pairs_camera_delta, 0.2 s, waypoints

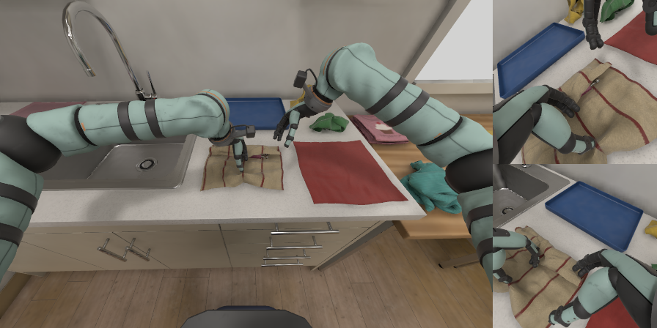R 98 -68 453, -38 88 28, -15 -36 92, 68, tips 13 -1 104, 18 79 105, 3 79 105. L -11 -4 483, 24 83 50, -12 54 -84, 44, tips 12 -11 105, 18 -67 106, 3 -67 105. Base. Head 0 35. Camera 1295, 0 -68 -73

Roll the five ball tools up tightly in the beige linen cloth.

R: grip=+1 thumb thumb_x=+0 thumb_y=+0 thumb_z=+0 index index_x=+0 index_y=+0 index_z=+0 middle middle_x=+0 middle_y=+0 middle_z=+0 | L: position x=+0 y=+4 z=-2 rotation rx=-0.1 ry=+0.1 rz=+0.0 grip=+1 thumb thumb_x=+0 thumb_y=+0 thumb_z=+0 index index_x=+0 index_y=+0 index_z=+0 middle middle_x=+0 middle_y=+0 middle_z=+0 | base forward=+0 left=+0 turn_left=+0.0
